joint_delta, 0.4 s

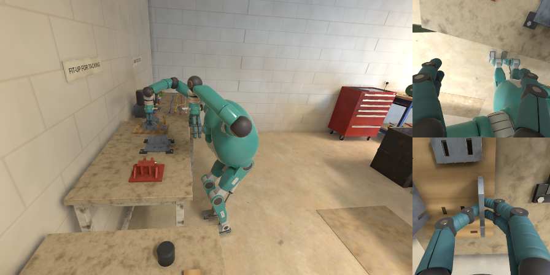R joints 137 69 -102 95 114 -83 -29, 533 -206 77, 0 0 -100, 20 98 0, 1, tips 0 -9 145, 12 10 146, -12 10 146. L joints 131 100 -60 119 -51 115 -31, 335 307 224, 0 0 -100, 0 -100 0, 126, tips 0 75 145, 12 -74 147, -12 -74 147. Torso joints 391. Base. Camera 577 1198 619, -30 -85 -43, -95 31 5

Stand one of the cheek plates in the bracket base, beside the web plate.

R563484518442542420511499t500530481i500476487m500475486 L499501499501499499499500 B500500500
